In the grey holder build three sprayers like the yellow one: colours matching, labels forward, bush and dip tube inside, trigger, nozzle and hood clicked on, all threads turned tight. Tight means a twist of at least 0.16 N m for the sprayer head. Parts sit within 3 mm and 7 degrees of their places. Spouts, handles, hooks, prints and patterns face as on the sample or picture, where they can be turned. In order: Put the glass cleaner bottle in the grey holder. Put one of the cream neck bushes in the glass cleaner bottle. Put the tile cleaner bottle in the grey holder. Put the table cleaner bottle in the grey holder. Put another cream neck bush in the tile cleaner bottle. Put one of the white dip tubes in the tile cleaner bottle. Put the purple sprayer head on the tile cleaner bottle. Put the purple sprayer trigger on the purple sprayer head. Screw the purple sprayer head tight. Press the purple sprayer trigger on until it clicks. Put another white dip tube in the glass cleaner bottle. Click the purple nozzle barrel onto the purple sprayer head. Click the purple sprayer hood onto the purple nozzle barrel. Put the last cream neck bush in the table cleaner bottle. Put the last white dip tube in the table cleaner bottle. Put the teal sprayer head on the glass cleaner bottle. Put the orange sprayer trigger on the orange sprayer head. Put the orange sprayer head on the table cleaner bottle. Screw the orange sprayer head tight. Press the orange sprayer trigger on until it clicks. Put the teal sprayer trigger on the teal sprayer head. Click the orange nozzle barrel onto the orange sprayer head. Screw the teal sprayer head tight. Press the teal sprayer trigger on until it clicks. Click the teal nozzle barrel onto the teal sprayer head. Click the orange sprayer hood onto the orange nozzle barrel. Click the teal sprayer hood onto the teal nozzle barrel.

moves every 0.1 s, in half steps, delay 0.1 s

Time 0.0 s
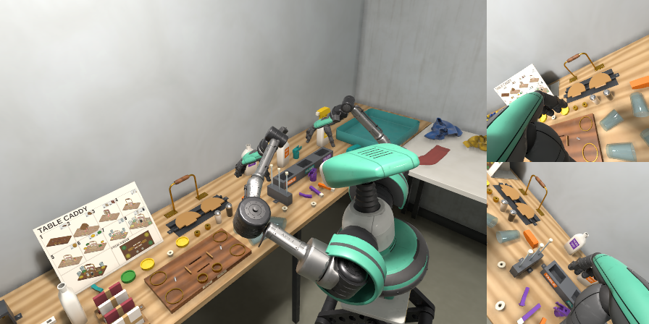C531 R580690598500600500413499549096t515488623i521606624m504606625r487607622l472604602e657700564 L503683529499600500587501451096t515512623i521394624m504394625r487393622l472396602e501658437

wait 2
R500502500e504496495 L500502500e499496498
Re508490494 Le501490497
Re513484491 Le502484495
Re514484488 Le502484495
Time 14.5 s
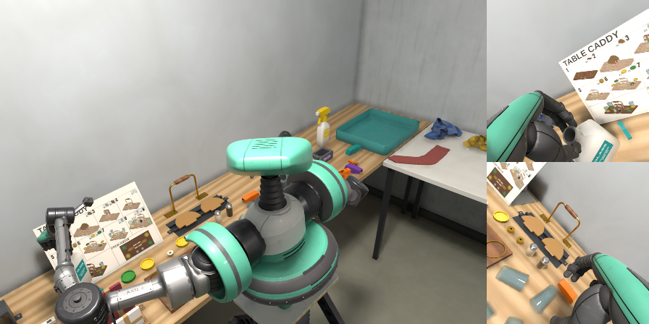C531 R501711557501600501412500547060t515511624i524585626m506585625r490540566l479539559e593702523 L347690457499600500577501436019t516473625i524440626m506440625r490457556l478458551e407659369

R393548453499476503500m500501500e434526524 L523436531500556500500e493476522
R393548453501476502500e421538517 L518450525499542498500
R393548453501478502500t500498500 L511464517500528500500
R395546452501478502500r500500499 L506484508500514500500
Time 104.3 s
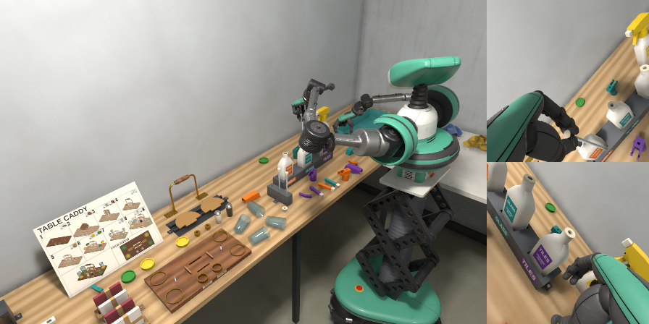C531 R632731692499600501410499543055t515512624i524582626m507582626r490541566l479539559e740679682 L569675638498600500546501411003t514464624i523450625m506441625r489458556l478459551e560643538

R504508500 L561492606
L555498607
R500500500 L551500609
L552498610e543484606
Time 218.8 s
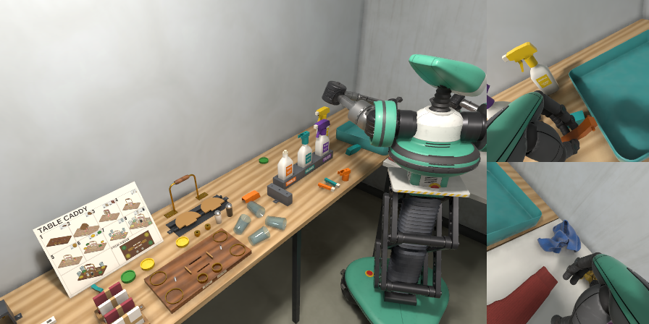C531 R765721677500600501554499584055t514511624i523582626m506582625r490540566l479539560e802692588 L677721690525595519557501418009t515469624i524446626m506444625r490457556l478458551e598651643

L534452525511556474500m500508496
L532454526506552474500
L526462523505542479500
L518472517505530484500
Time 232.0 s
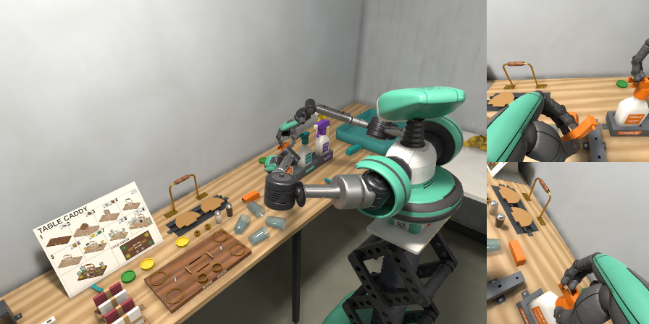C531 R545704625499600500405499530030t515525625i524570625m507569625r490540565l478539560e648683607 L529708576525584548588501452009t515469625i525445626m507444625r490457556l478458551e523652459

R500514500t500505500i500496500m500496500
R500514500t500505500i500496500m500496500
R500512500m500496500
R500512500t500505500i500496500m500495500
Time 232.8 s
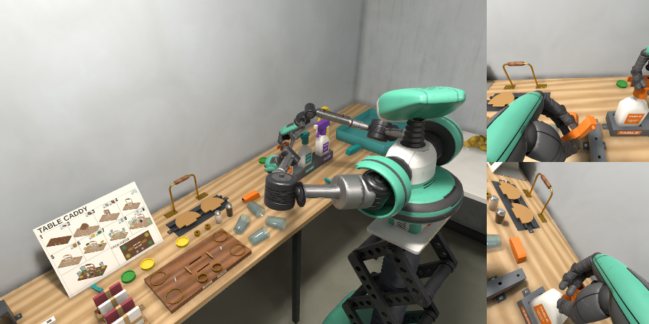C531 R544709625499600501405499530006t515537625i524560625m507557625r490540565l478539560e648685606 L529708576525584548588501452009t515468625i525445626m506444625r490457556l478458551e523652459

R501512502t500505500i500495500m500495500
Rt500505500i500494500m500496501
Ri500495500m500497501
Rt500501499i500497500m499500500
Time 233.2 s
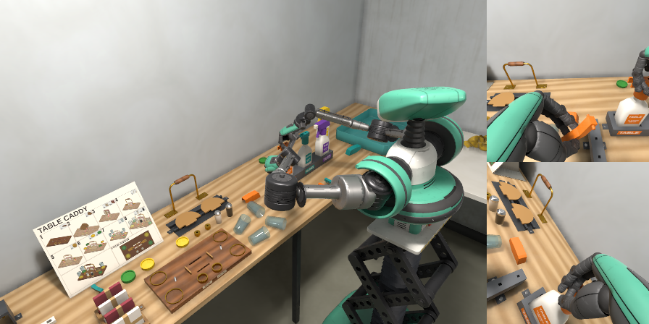C531 R544709625499600501405498530000t515542625i524555626m507552625r490540565l478539560e648685606 L529708576525584548588501452009t515468625i525445626m506444625r490457556l478458551e523652459

Rt500507498i499497499m499497499l501500499
Rt500506498r500500497l501500497
Rt501512496i498495498m500495498
R500510504t500505498i499498499m500498499l501500497
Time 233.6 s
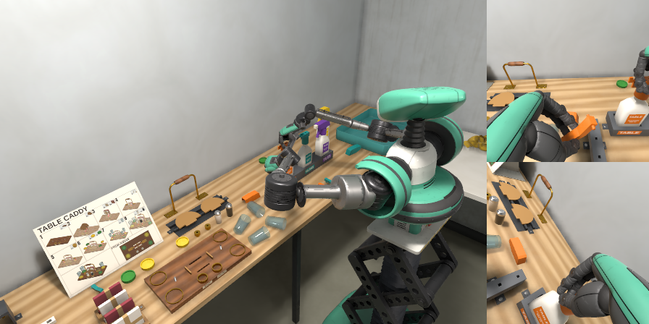C531 R544709625499600501405498530000t515544624i523552625m506551625r491540563l479539557e648685606 L529708576525584548588501452009t515468625i525445626m506444625r490457556l478458551e523652459

R487512505r500500497
R468510508r499501498l500501498
R456510524
R455510542
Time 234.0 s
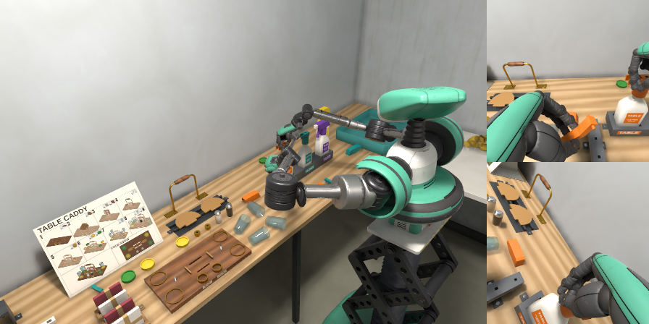C531 R539711627500600501405500530000t515543624i523552625m506551625r490540561l479540555e642683604 L530708576525584548588502452009t515468625i525445626m506444625r490457556l478458551e523652459

R463502567
R481498583
R513498579
R541498564r500501500
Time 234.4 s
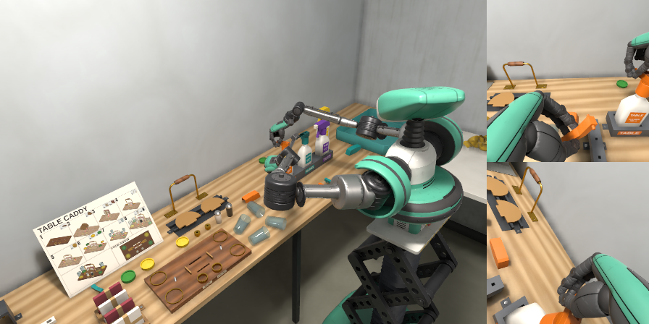C531 R535711642500600500405500530000t515544624i523553625m506551625r490541561l479540555e633676600 L529708576525584548588501452009t515468625i525445626m506444625r490457556l478458551e523652459

R566500535
R579502503t500509497i499495498m500495498
R580502471t500504499i500498499m500498499r500501498l500501498e600542539
R569502447l500501499
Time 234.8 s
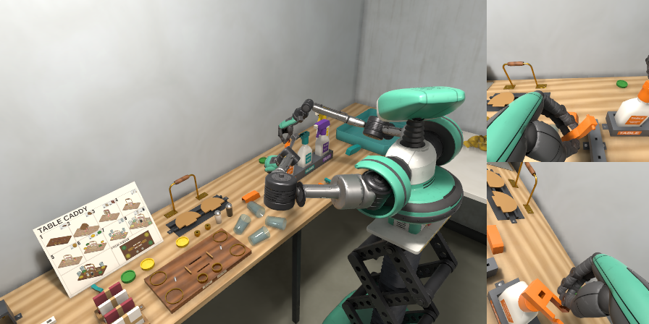C531 R549711644499600501405499530000t515545624i524553625m506551625r490541560l479540555e649683607 L529708576525584548588501452009t515468625i525445626m506444625r490457556l478458551e523652459

R535502429r500500499
R495500423t500506498i499496499m500497499r500500501l501499501
R455500429t501513495i498494498m499494497r500500501l501500500
R429500440t501517493i498493497m499492496r500501499l500500499
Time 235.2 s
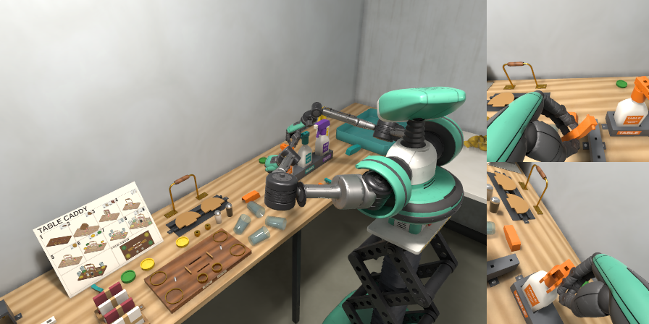C531 R551711630500600501405499531000t515544624i523552625m506550625r490542560l479540554e654687608 L530708576525584548588502452009t515468625i525445626m506444625r490457556l478458551e523652459

R419502471r500501497l500501498
R422502508
R440500546r500501497l500501498
R463500570
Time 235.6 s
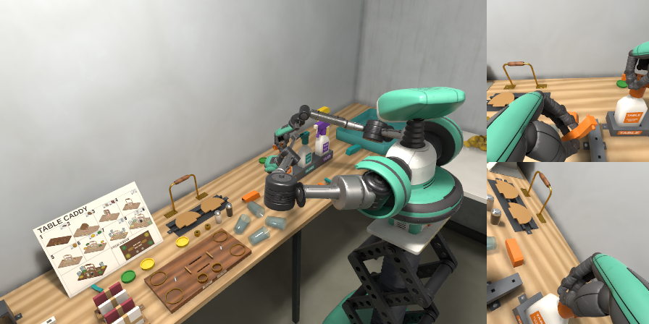C531 R536712630500600500405500530000t515545624i523552625m506549624r490543557l478541552e639682602 L529708576525584548588501452009t515468625i525445626m506444625r490457556l478458551e523652458

R493500583t501507497i500497499m500498499r500501498l500501498
R517500582t501502499i500499500m500501500l500500499
R546498560t501501499i500499500r500499501l501499501
R567500528t500502499i500499500r500499503l501499503
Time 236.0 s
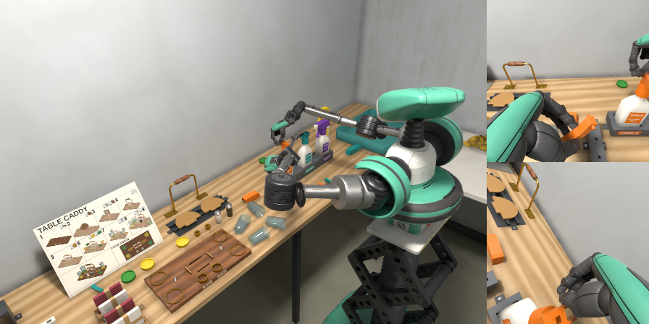C531 R538711645500600500405500530000t516545624i524554626m506551625r490543556l478542551e635677601 L529708576525584548588501452009t515468625i525445626m506444625r490457556l478458551e523652459

R584502496r500498504l501499503e601542544
R585502468l500499503
R559502441t501504498i499497499m500497499r500499502
R524500426t500502499i499498499m500499500
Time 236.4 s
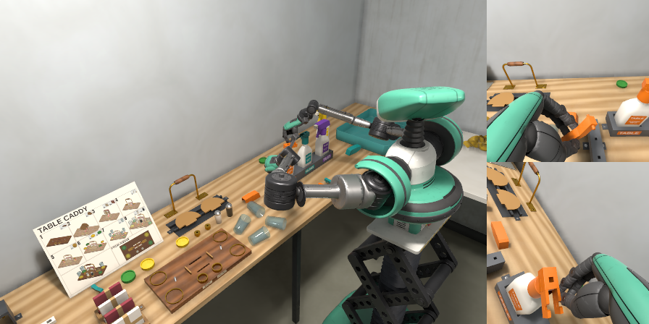C531 R554712639499600501405499530000t516545623i524553626m506551625r490541560l478540554e655685609 L530708576525584548588501452009t515468625i525445626m506444625r490457556l478458551e523652459

R482500424t501508497i498495498m500496498
R451500433t501515495i498493497m499493497r500501499l501501499
R426502451t502516494i498494497m499493496r500501498l501501498
R419502475t501516494i498493497m500494497r500501497
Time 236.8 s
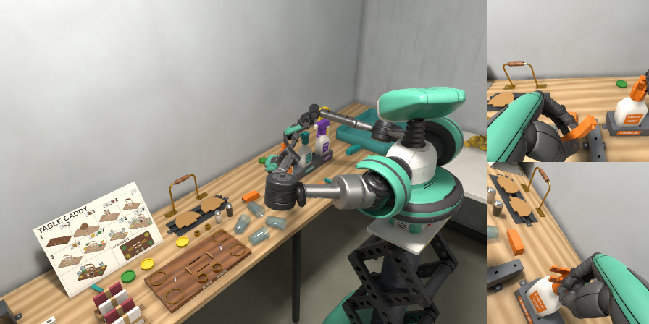C531 R544712627500600501405500530000t516546623i524553625m505547623r490542559l479541553e650687606 L530708576525584548588501452009t515468625i525445626m506444625r490457556l478458551e523652459

R428502514l500501498
R444502548m501496498r499501498
R469500578t500510496i499494498m500498499r499501498l500500498
R492498591t499501499i500498499m500502501r499501498l500501498
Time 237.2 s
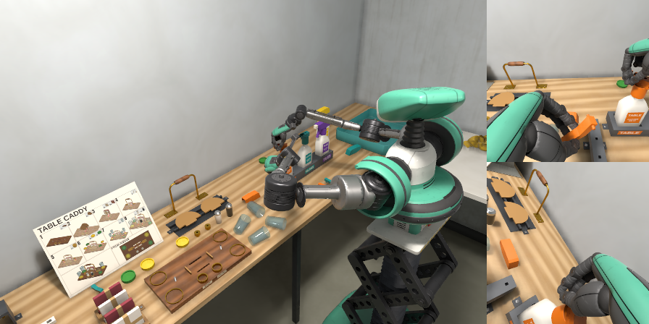C531 R534712635501600500405500530000t516547623i524554626m506548624r490543557l478542552e635680601 L529708576525584548588501452009t515468625i525445626m506444625r490457556l478458551e523652459

R525500575t499500499m499502501r500500499l500499500
R554500550t499500499i500498499r500499502l500499502
R576502518r500499503l501499503e584534543
R585502489i499498500m500501500r500499503l501499503
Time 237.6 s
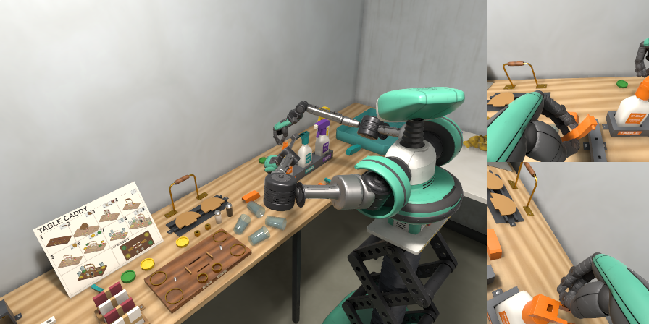C531 R543712646500600501405500530000t516546623i525554625m505550625r490542558l478541552e641680604 L529708576525584548588501452009t515468625i525445626m506444625r490457556l478458551e523652459

R573502459r500499502
R554500439
R520500432r500500501
R491500437t500507498i499495498m500497499
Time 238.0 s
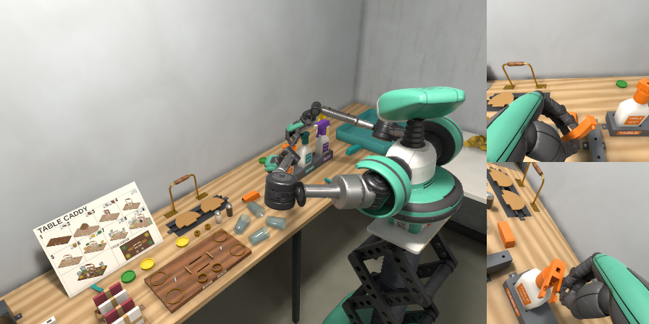C531 R554713636499600501405499531000t516545623i524554626m505550625r490541560l479540554e657687609 L530708576525584548588501452009t515468625i525445626m506444625r490457556l478458551e523652459

R471500450t501513495i498492496m500494497r500501499l500501499
R465500464t501515494i498492497r500501498l500501498
R468500474m500495497r500501497
R477500483i498492497l500501498
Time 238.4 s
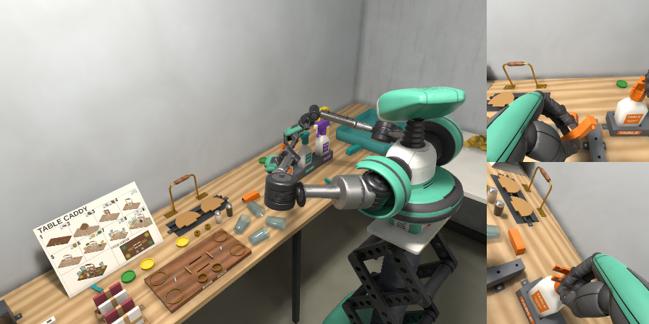C531 R549713628500600501405500530000t516548622i524554626m505549624r490542558l478541553e652688607 L529708576525584548588501452009t515468625i525445626m506444625r490457556l478458551e523652459

R489498492t501513495m500495497r500501498
Rt500509496i498493497m500497498r500501498l500501498
Rt499500500i499498499m500501501r500501498l500501498
R498500501t499499500i499498499m500502501r499500500l501500500
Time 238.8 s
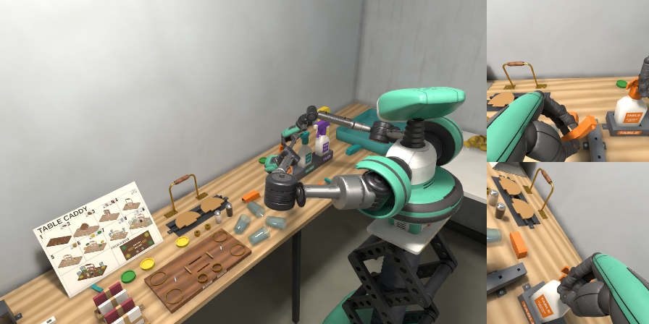C531 R547713627500600501405500530000t516546623i524554626m505549624r490543555l478542550e651688607 L529708576525584548588501452009t515468625i525445626m506444625r490457556l478458551e523652459

R501498502t499499500i500499500m500502501r500499502l500499501 L501500502
R508488507t499491501i501506501m500510502r500498503 L502504512505494497500
R516474517t499476502i502518502m500523503r500497504l501498505 L504512529512486493500
R511460528t499466501i500526500m500530501r500499505l501498507 L509520547521476489500
R499452537t500472500i500523499m500524500r500499504 L513524563529468487500
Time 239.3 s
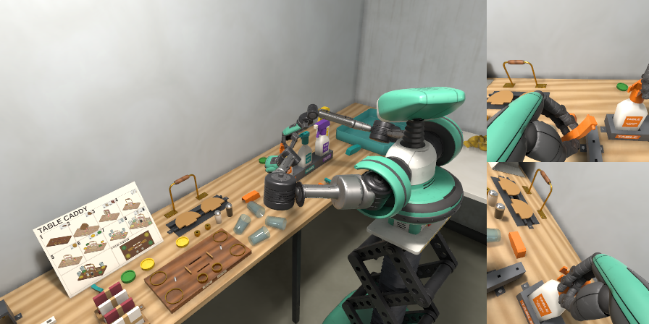C531 R549709629500600501405499530017t515532625i526565627m505564627r490541559l478540554e652685608 L530710580524580554591501458009t515468625i525445626m506444625r490457556l478458551e522655464

R488458536t500484499i499516498r500500503 L517528575535462488500t501486495i498507497
R486470528i499506499m501505499r500500502l500500502 L518532581539460488500t501484495i498508497
R491484516t500499500i499501500r500500502 L520532584543460491500t502482494i497509497m500507497e517586595
Ri499499500m501500499r500500502 L520532584542460493500t502482494e532612589
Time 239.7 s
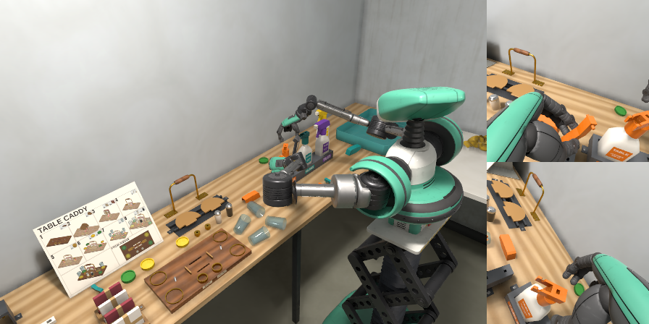C531 R547702636500600500405500530058t515510624i524584625m506582626r490540563l478539559e647680607 L533715597513562578599500483009t515468624i525445626m506444625r490457556l478458551e523669482

Rr500500502 L522528579537464496500i498510496e545616585
L521522573531470499500i498510496e556602574
L517514557519482501500e548574556
L512504539507490501500e536546533
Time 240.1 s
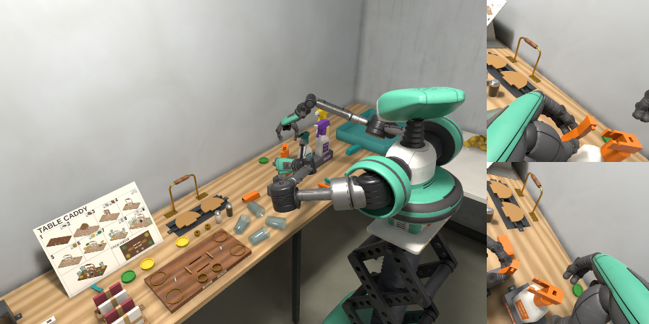C531 R547701636500600501405500530057t515511624i524583626m506582625r490540566l478539559e647680607 L536720614495541591600499506008t515468624i524445626m507443626r490457556l478458551e533689497

L506500520t502485495i498508497m499507497
Lt502486496i498507497m499506497
Lt502487496
hold
